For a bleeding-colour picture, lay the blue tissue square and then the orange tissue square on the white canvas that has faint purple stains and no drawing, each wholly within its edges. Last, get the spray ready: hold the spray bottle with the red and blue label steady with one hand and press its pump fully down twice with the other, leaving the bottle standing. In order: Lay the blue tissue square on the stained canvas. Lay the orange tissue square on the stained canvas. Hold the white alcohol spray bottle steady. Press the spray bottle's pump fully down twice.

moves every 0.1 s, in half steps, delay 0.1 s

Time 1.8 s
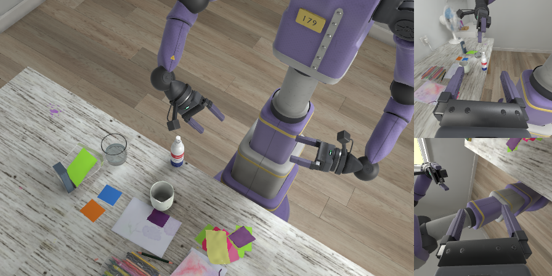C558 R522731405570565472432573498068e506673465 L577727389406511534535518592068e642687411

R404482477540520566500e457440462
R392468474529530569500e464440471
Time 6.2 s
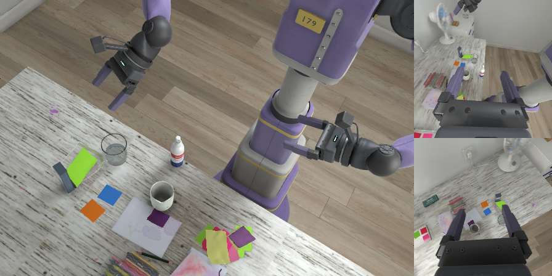C558 R458684390439567459444500583068e490632463 L561679370416526548550500587068e651660374

L505498503
hold
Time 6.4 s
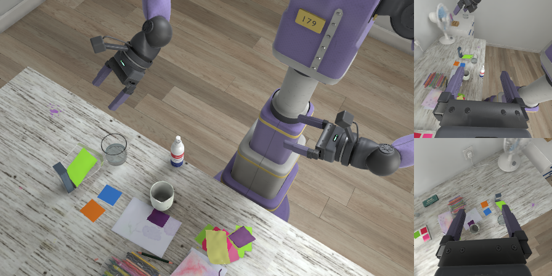C558 R458684390439567459444500583068e490632463 L561679371416526548550500587068e651660374

hold
hold
R503502502 L503502502
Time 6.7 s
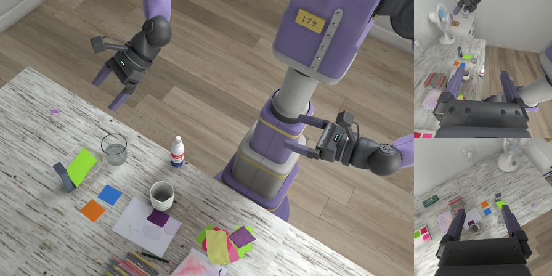C558 R458684390439567459444500583068e490632463 L561679371416526548550500587068e651660374

R503508502e499510495 L502506504e496512500
R502512501e499524497 L502514504e496522500
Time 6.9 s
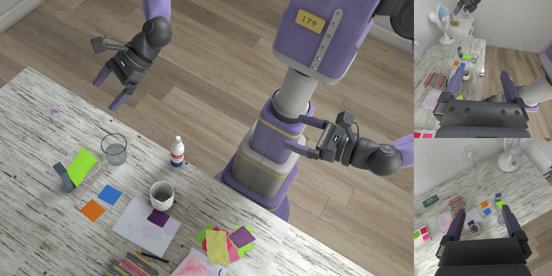C558 R458685390439567459444500583068e490632463 L561679371416526548550500587068e651660374

R502518501e500534500 L502520501e496528500
R503526502e501540498 L502526501e494534499
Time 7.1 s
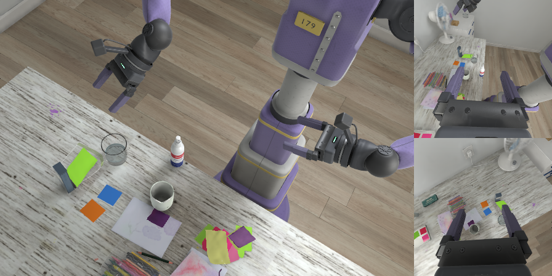C558 R458687390439567459444500583068e490634463 L561681371416526548550500587068e651662374

R503532502e501546498 L503532502e496540500
R502538501e501550498 L503538502e496546500
